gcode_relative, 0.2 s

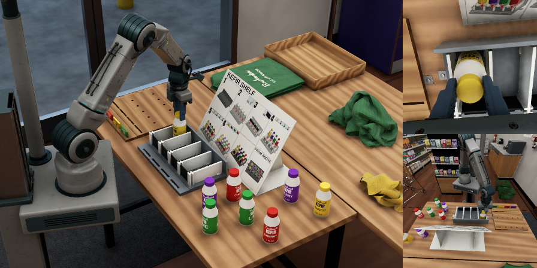R 438 351 121, -1 0 -100, 35 -94 0, 33. Base. Camera 150 -1624 1438, 15 80 -58, 98 -19 0

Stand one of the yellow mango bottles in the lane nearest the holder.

G91 G1 X0.1 Y-0.3 Z-0.3 A0.2 B-0.1 C0.0 S44.3
